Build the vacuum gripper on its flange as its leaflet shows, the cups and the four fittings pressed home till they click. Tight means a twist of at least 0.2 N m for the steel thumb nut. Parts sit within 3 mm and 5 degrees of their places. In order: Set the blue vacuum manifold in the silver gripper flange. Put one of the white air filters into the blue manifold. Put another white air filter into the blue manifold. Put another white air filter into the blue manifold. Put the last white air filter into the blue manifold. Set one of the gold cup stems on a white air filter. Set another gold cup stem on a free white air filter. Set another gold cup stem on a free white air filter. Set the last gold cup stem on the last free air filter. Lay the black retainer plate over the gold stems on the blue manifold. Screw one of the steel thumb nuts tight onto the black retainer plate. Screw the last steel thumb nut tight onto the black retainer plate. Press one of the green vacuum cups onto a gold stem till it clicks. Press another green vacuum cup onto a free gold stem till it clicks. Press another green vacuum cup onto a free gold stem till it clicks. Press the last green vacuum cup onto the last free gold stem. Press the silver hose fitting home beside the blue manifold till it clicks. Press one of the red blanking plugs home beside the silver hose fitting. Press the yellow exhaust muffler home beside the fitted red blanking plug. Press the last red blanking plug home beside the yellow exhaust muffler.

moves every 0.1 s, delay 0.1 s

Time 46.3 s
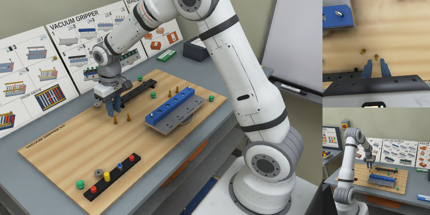C538 R460657446500600501436500423023e520543402

R501515499
R501513500
R500509500
R500505500
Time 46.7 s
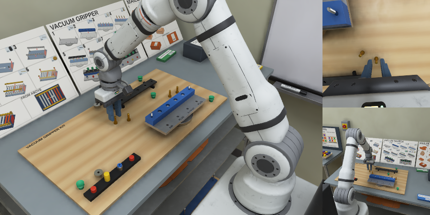C538 R460662446500600501436500423023e519545403

hold
hold
R500500500500500500477
hold
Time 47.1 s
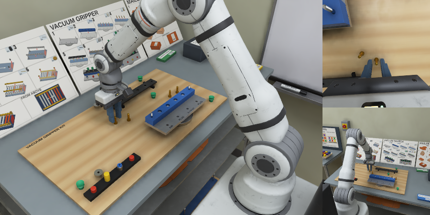C538 R460663446500600501436500423023e518545404

hold
hold
hold
hold
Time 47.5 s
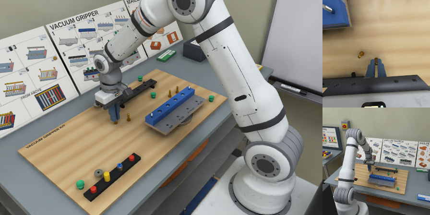C538 R460663446500600501436500423006e518546404

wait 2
R500490500
R502479501
R512466502
R524461504
R539467505
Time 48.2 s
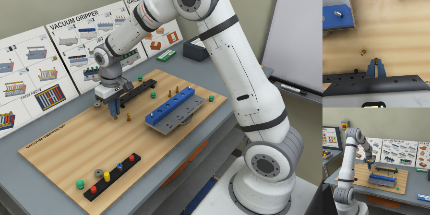C538 R461656446500600501436500423006e522542402

R550479506
R556490508
R557495507
R554500502
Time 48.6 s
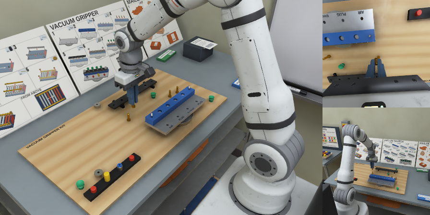C538 R480646448499600501436500423006e536534397

R547504496
R532508494
R516509494
R505506496
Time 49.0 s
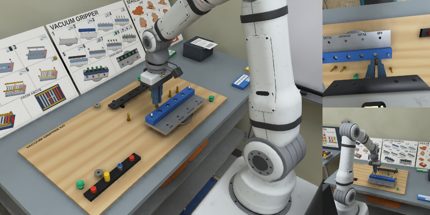C538 R498648448499600501436500423006e546531393

hold
hold
hold
R500502501
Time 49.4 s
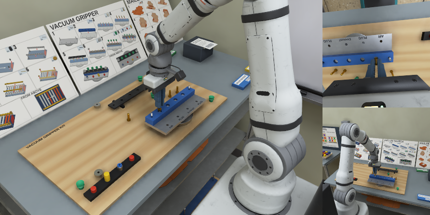C538 R499649447500600501436500423006e546530393

R500503501
R500504500
R500504500
R500504500
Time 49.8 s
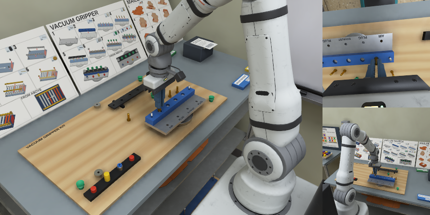C538 R499650447500600501436500423006e545531394

R500503500
R500503500
R500502500
hold
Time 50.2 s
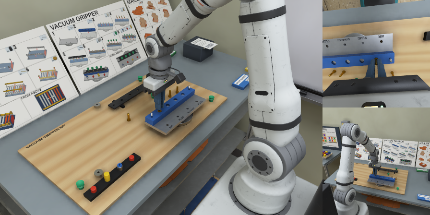C538 R499652447500600501436500423006e545531394

hold
R500500500
hold
hold
R500500500500500500512
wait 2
